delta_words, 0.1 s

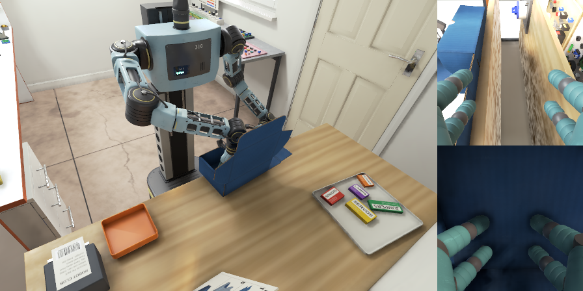R 86 715 639, 1 100 0, 79 0 61, 40, tips 19 -28 131, 19 28 131, -19 28 131, -19 -28 131. L 221 798 935, -44 5 -90, 3 100 3, 74, tips 19 45 131, 19 -45 131, -19 -45 131, -19 46 131. Base. Camera 1513, 4 66 75, 100 -5 0

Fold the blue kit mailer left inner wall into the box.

R down 8 tipaway 0 open 4t499500501i500503501m500503501r500499500 L right 13 down 8 near 28 tipnear 3 ccw 5 tipleft 2 open 1t500500500i500499500m500500500r500500501 B500500500
